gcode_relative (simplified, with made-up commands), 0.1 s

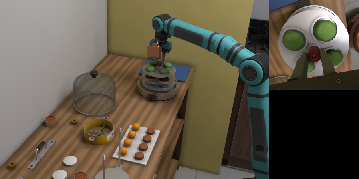R 586 -494 179, -1 0 -100, -95 33 1, 27. Camera 660 1252 1019, 3 -86 -50, -100 -5 3

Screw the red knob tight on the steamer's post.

G91 G1 X0.0 Y0.0 Z0.0 A0.1 B0.0 C-12.0 S21.9
